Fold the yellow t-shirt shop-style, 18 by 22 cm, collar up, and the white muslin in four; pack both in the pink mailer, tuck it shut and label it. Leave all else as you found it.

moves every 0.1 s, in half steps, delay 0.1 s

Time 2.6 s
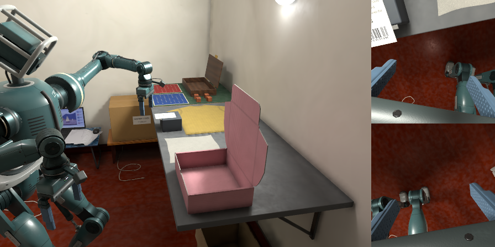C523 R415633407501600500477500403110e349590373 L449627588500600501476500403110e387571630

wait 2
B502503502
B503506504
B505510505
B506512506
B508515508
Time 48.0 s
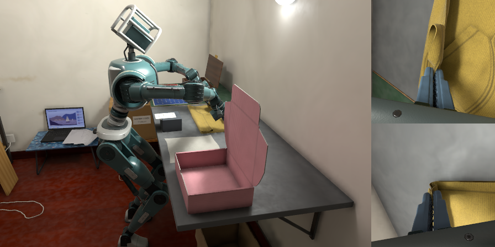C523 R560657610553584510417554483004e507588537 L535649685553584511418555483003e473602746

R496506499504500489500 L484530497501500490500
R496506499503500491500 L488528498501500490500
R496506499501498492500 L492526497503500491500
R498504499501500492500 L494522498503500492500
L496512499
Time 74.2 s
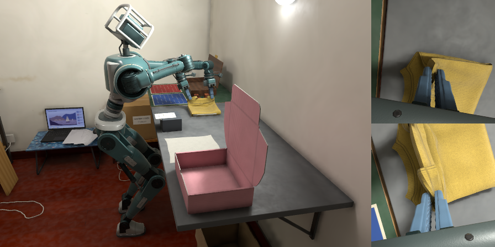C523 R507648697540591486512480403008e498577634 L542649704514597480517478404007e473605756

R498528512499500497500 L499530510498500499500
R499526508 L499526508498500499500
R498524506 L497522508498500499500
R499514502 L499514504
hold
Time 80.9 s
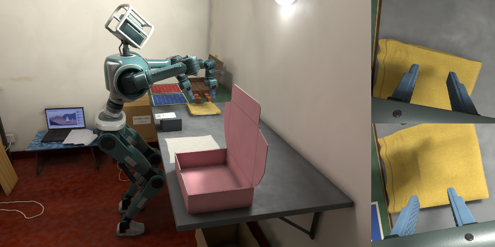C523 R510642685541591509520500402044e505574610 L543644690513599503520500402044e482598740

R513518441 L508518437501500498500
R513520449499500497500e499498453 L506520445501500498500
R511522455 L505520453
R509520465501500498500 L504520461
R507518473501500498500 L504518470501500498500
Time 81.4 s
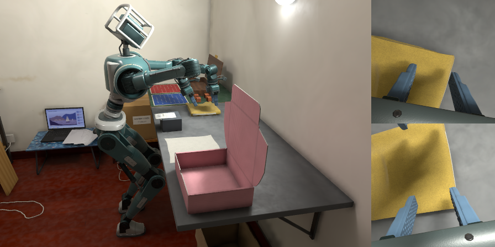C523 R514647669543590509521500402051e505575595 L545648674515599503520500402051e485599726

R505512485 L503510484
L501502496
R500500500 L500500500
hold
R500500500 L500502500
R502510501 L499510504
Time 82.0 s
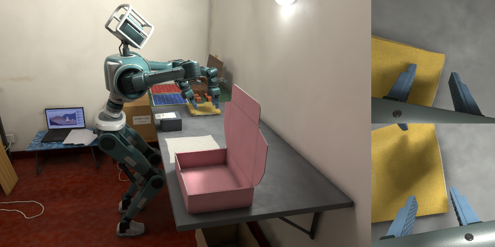C523 R515650665544589509521500402051e505576591 L546651670515599503520500402051e486600722

R503520499 L498520506
R501526498 L499526504
R500528500 L500528500
R500526500 L500528500
R500524500 L500526500
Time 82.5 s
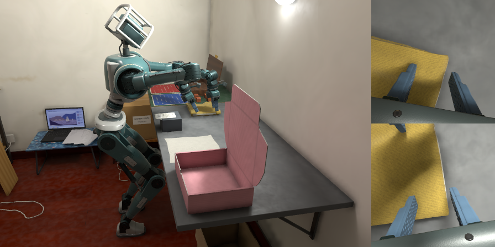C523 R515655665544589509520500402051e506579592 L546656671515599503520500402051e485603723

R500520500 L500522500
R500516500 L500516500
R500514500 L500512500
R500510500 L500510500
R500506500 L500508500
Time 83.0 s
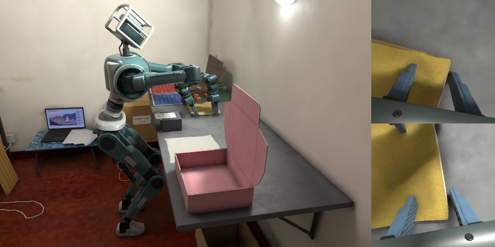C523 R515660665544589509520500402051e507582593 L546662671515599503520500402051e485606723

R500506500 L500506500
L500506500
hold
hold
R499504502498500499494 L499504504498500499494
R498504506498500499488 L498504506498500499488
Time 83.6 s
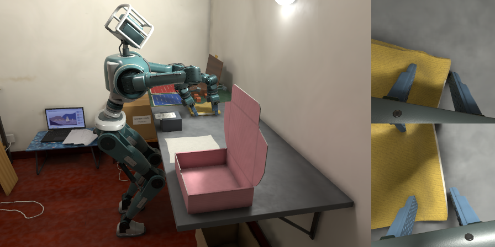C523 R515661665544589510520501402051e507583593 L546662671516599504520501402051e485606722

R499504508 L499504508
R500504506499500502490 L499504508499500502490
R498504506 L499504508
R498504506500500500493 L497504508497500501492
R497504508 L497504508
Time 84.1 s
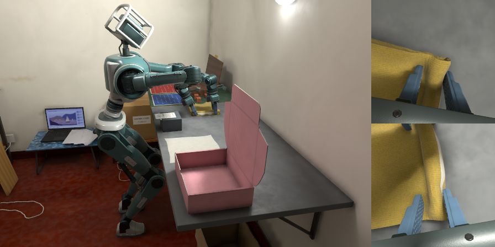C523 R515661667544589510520500402031e507583595 L545662673515599504520500402032e485607724

R497504508497500501493 L500506506500500500493
R497504508 L499506508
R500504506500500500493 L499504510500500500493e498496512
R497504508 L499506510e498496512
R497504508499500502493 L499506508500500500493
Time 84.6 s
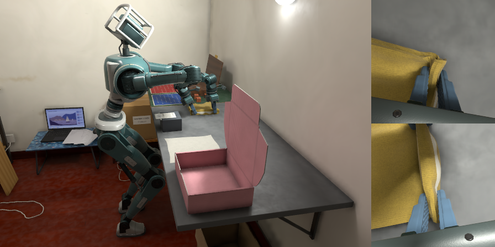C523 R515661669545589509520500402014e507583597 L545662674516599503520500402013e484606727

R498506506499500502493 L499506508
L500506506
R497504501
R497504501499500502495
hold
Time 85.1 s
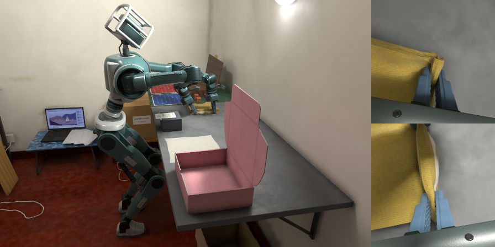C523 R514661670545589509520500402010e507584598 L545662675516599503519500402009e484606728

hold
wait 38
R499496502 L500498506
R498488506 L499490510
R497480509 L498482512
R497474509 L499474510
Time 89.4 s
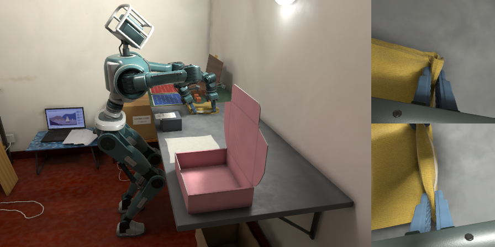C523 R514659671544589509520500402009e507583599 L544660677516599503520500402008e484605729

R497470509 L497470508
R497468509 L497466509
R495464509 L496464511
R495460509 L496462511
R495458509 L495458509
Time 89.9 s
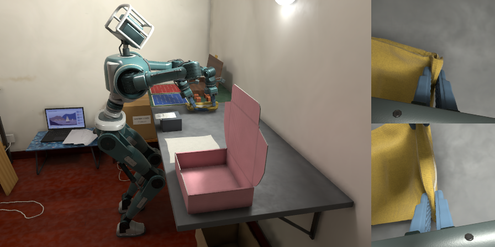C523 R513650674544589509520500402009e506578600 L543651679516599503520500402008e484602732

R493458508 L496456507
R493456508 L494456506
R494454506e496486501 L493454508e499470508
R492450506e491470501 L492452506
R492450506e489464501 L492450504
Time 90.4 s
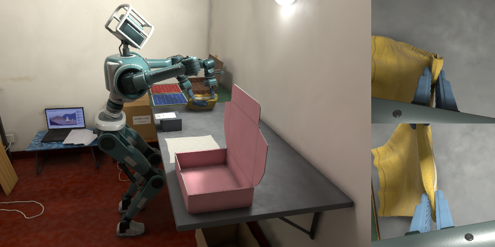C523 R511638676544589509520500402009e505573600 L542639682516599503520500402008e484596735

R492448504e489470501 L492448504500498500500
R493448502e489472496 L492448504
R492448499 L491448501
R490448499 L490448499
R490448499 L491448497
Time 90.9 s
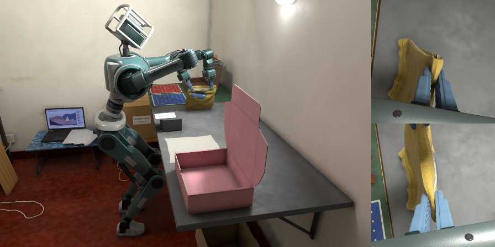C523 R509623676544589509520500402009e502564599 L539624682516599503520500402008e483588736

R491450497 L491450495
R491450495 L491450495
R490450492 L490450492
R491452491 L491452491e494458492
R493452489 L491454491e492452493
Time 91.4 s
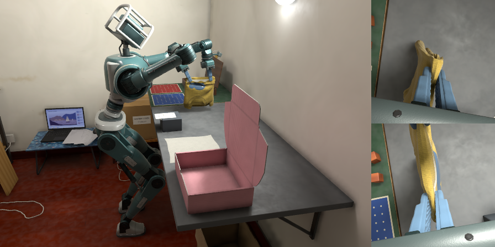C523 R506609675544589509520500402009e499557597 L536610680516599503520500402008e483581734

R491454489 L491456489e494460487
R491458489 L492458487e494464485
R492460487 L492460487e492462485
R492464485 L492462487e493466483
R492466485 L492466485e496474482
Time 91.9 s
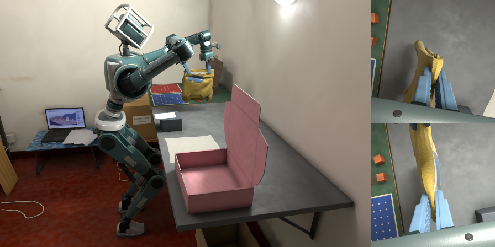C523 R503597671544589509520500402009e495552594 L534598677516599503520500402008e481569731

R494468485 L494470485e493470483
R494474485 L494472485e491470482
R494476485 L496476486e493478483
R496478486 L496480486e497484484
R497484489 L496484488
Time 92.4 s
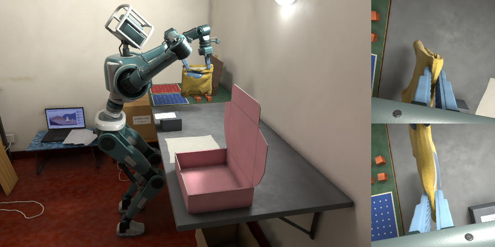C523 R502589667544589509521500402009e493549590 L532590673516599503520500402008e479562726

R498492493 L498492493
hold
hold
hold
hold
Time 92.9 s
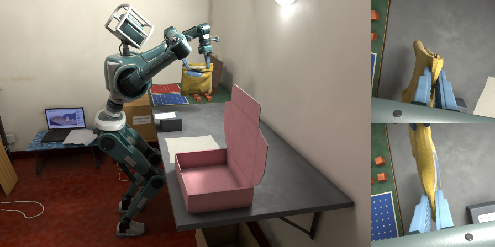C523 R502587666544589509520500402009e492549588 L532589672516599503520500402008e479561724

hold
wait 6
L500498500 B500499500
B499496500
B497493500
B495489500
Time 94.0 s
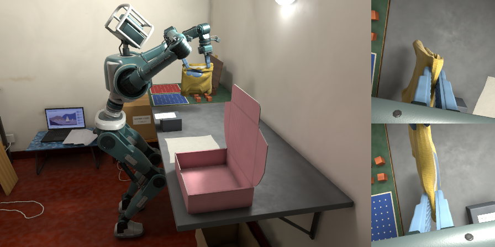C523 R502588665544589509520500402009e492549588 L532589671516599503520500402008e479561723

B494485500
B492481500
B491477500
B490474500
B489472500
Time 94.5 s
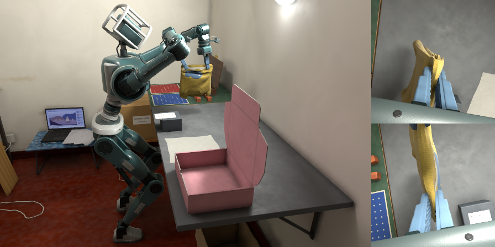C523 R499588656544589509520500402009e490549578 L530589662516599503520500402008e477561714

B488470500
B487468500
B486466500
B486464500
B485463500
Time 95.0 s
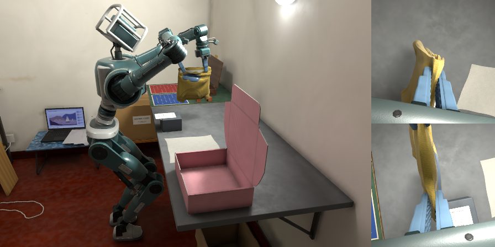C523 R496588638544589509520500402009e487549560 L526589643516599503520500402008e473561696

B485462500
B485462500
B485463500
B486464500
B486465500
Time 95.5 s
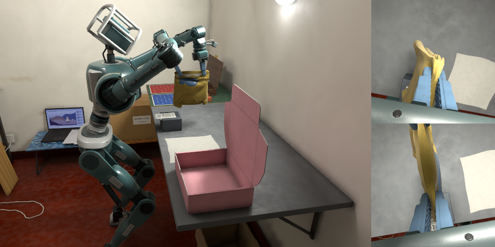C523 R492588615544589509520500402009e482549538 L522589621516599503520500402008e469561674

B486466500
B487468500
B488470500
B489472500
B490475500
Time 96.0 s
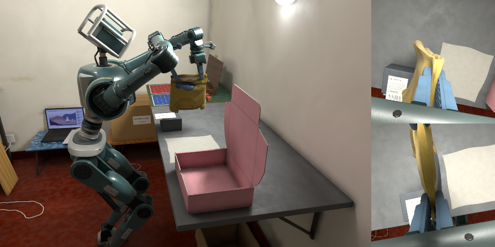C523 R488588596544589509520500402009e478549518 L518589602516599503520500402008e465561654

B492479500
B493482500
B494485500
B496489500
B497493500
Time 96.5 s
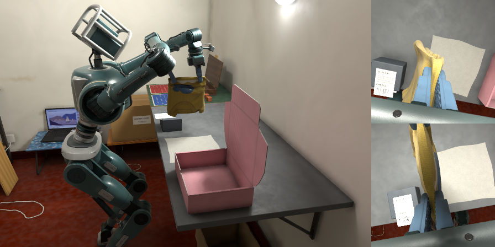C523 R485588584544589509520500402009e476549506 L516589590516599503520500402008e462561642

hold
B500499500
B501497500
B500494500
B500490500
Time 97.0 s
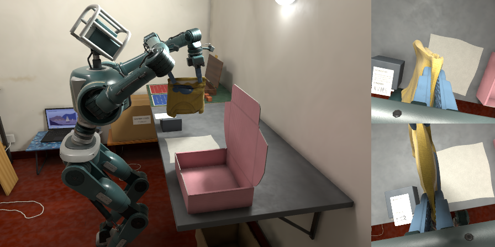C523 R485588582544589509520500402009e476549504 L516589588516599503520500402008e462561640

B500487500
B500485500
B500483500
B500480500
B500478500
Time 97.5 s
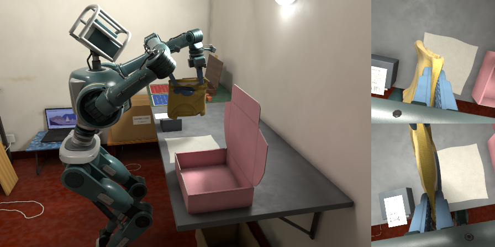C523 R487588574544589509520500402009e477549497 L517589580516599503520500402008e464561633

B500475500
B500473500
B500472500
B500470500
B500468500
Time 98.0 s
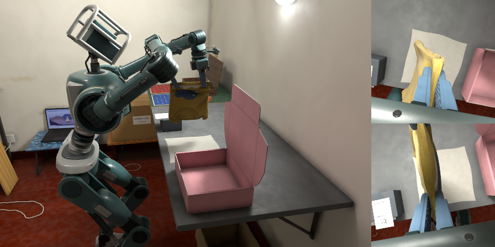C523 R489588560544589509520500402009e480549483 L519589566516599503520500402008e466561619

B500466500
B500465500
B500464500
B500463500
B500462500
